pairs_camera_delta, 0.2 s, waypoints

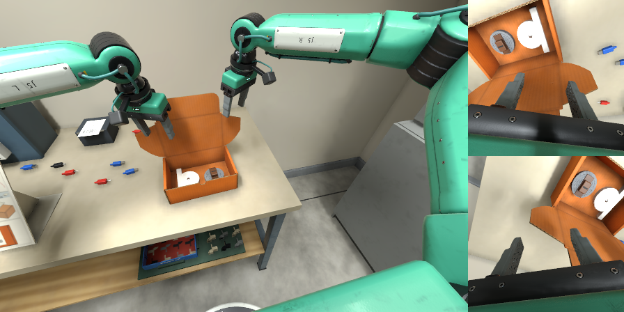R 1 -154 592, -17 63 76, -59 55 -59, 71. L -210 -65 520, 5 56 83, -98 -13 14, 63. Base. Camera 527, 0 -73 -69

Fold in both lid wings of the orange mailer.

R: position x=+0 y=+0 z=+0 rotation rx=+0.1 ry=+0.1 rz=+0.1 | L: position x=-40 y=-24 z=+12 rotation rx=-1.1 ry=+4.4 rz=+4.8 grip=+5 | base forward=+0 left=+0 turn_left=+0.0
